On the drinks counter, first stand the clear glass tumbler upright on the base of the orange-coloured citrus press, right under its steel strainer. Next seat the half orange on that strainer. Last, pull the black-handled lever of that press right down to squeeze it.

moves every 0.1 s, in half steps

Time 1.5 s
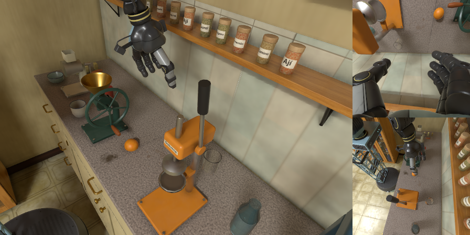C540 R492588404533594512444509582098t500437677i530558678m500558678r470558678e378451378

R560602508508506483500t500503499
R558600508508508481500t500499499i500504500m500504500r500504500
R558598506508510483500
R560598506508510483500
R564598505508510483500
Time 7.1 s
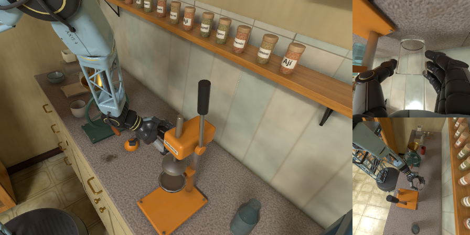C540 R503663401576564514482500598072t500453676i530542678m500548678r470545678e447513347

R384486487500496500500e490482490
R386492479500496500500e495492485
R396502460500496500500e499504473
R416510440e501514457
R462522417500500500500e500522439
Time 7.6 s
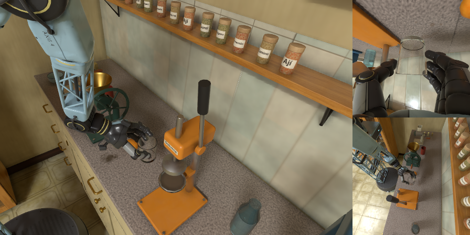C540 R477663391575564516479500598072t500453676i530542678m500548678r470545678e445512341

R507532404500502500500e499524426
R540534406500504500500e496522428
R550532416e493518435
R546524434500502500500
R535516448500502502500
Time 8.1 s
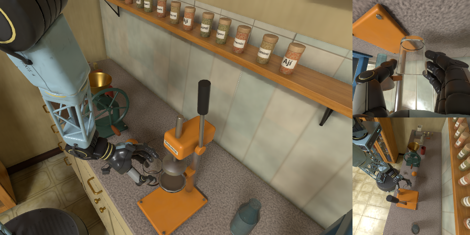C540 R487671370575564515481500598072t500453676i530542678m500548678r470545678e444517324

R520506473
R508500489500502500500
hold
hold
R509502486
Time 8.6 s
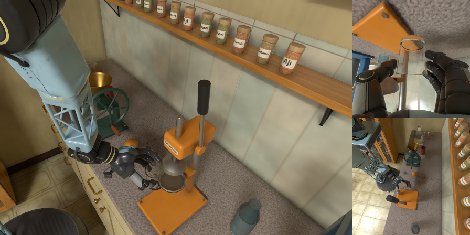C540 R489672368575565514482500598072t500453676i530542678m500548678r470545678e444517322

R520506469e493506472
R531508457500502500500
R533508456
R533506460
R530504465e493504476
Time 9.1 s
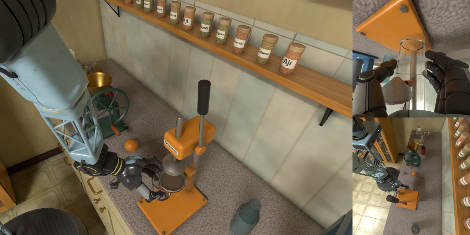C540 R497674358575565514483500598071t500453676i530542678m500548678r470545678e442518316

R528504465500502500500e493506476
R527504467e494506480
R526506471e497508487
R524508474e498510487
R514512482e500516488
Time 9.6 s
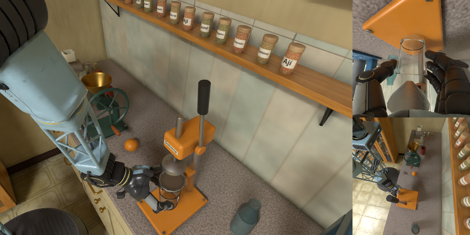C540 R504676350575565513483500599071t500453676i530542678m500548678r470545678e441520312

R506514491498502500500e504518493
R500510498e504514499
Re502506500
hold
hold
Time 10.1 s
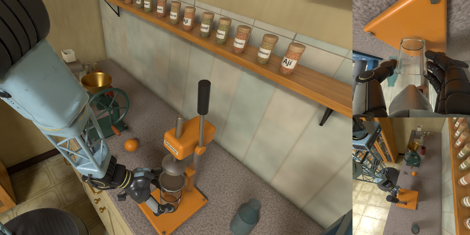C540 R504678349575565512484500599071t500453676i530542678m500548678r470545678e442522311

R500500500t500511500i500498501m500494501r500496500
Rt500499503i500505502m500506503r500513503
Rt500476505i500524504m500518503r500550496
Rt500459501i500541501m500535500r500568485
Rt500462498i500541497m500536497
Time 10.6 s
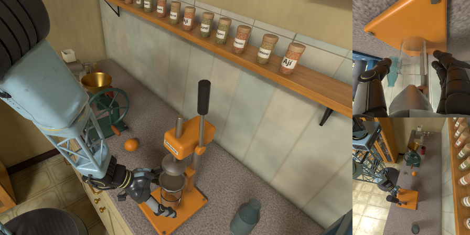C540 R504678349575565512484500599123t500427681i530572682m500574681r470601673e442522310

Rt500475496i500527496r500531484
Rt500488497r500516488
Rt500493498
Rt500495498m500501500
R489500502502496500500t500501499i500496500m500496500
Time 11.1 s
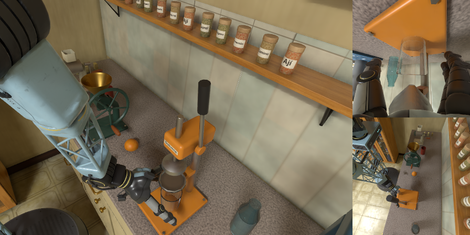C540 R504678349575565512484500599152t500409677i530591678m500591678r470621660e442522310

R473498503502488500500t500505499i500492500m500492500
R453498501500480500500t500509500i500490500m500490500
R439496500500472500500t500510500i500490500m500490500
R430496504502468502500t500510500i500490500m500490500
R427496506504466503500t500508500i500490500m500489500
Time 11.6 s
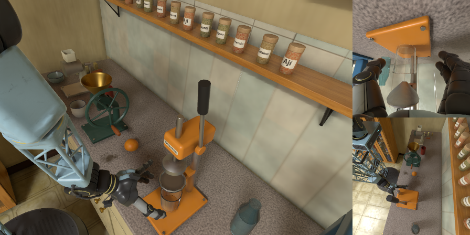C540 R492678350571565526466500594132t500420677i530576679m500576678r470621660e437521302

R429496510504464503500t500506499i500489499m500489499e465494442
R434496511503462505500t500506499i500489500m500489500e463492443
R440494514503462505500t500506499i500489500m500489500e465490450
R447494518501462504500t500508499i500489500m500489500e470492459
R456494526501462506500t500508500i500489500m500490500e474492468
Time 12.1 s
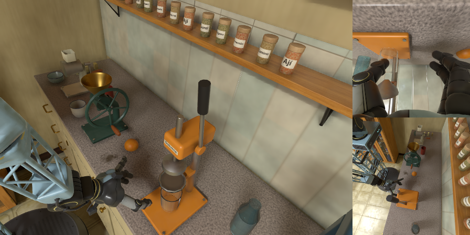C540 R475676354557567548438497579106t500430676i530560678m500559678r470621661e429519291

R463494531501462506500t500509500i500495500m500495500e477494473
R470494537501462506500t500510500i500496500m500496500
R475494542499462506500t500510500m500498500
R480496549497462505500t500501500i500496500m500496500
R483496556495462503500t500510500i500488499m500489499r500501499
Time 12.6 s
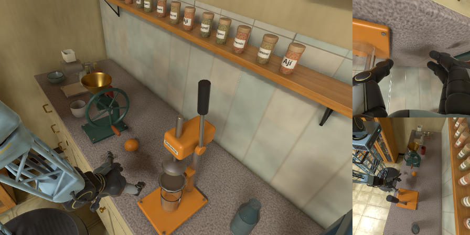C540 R467675364536570562416494554088t500441676i530553678m500552678r470621660e427517289

R488498561493460503500t500501500i500499500m500500501r500504496
R489498565493462503500t500504500i500503500m500503500r500504496
R490500569493462503500
R494502570493462503500t500501500
R496504571493462503500m500501500
